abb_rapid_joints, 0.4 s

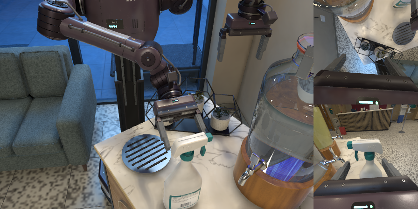R joints 97 -4 -109 74 -40 -51 145, 676 148 217, 92 16 -35, 17 -99 0, 90. L joints -18 142 24 98 -78 48 123, 462 346 334, 0 0 -100, 0 -100 0, 110. Torso joints 886. Camera 1090 26 680, -77 9 -63, 11 99 0
T_ROB_R: MoveAbsJ [97.2,-4.0,-108.6,73.7,-39.8,-51.4,145.0], vmax, fine, tool0;
T_ROB_R: g_MoveTo 90.0;
T_ROB_L: MoveAbsJ [-17.8,142.2,24.2,97.9,-77.6,47.6,123.4], vmax, fine, tool0;
T_ROB_L: g_MoveTo 110.0;
Set_torso [885.6];

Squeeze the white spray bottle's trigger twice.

T_ROB_R: MoveAbsJ [94.4,-8.7,-113.1,60.0,-30.2,-44.3,137.9], vmax, fine, tool0;
T_ROB_L: MoveAbsJ [-17.6,142.1,24.3,98.2,-77.7,47.6,123.5], vmax, fine, tool0;
